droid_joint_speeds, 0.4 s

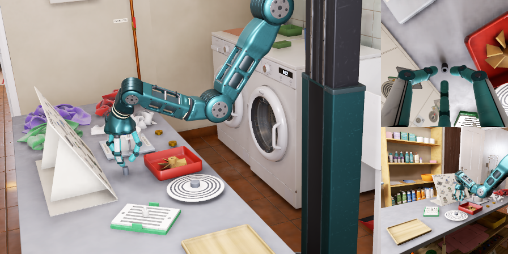R joints -5 29 87 -32 -90 -133, 569 -18 874, 0 0 -100, -64 77 0, 30, tips 0 -25 152, 19 11 152, -19 11 152. Torso joints 668. Base. Camera 624 1483 1514, -17 -92 -35, -98 20 -7

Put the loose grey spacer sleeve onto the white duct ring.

[0.00, 0.00, -0.01, 0.00, 0.01, 0.01, 0.80, 0.000, -0.005, 0.002, 0.007, 0.004, 0.001, -0.007, 0.004, 0.001, 0.000, 0.000, 0.000, 0.000]
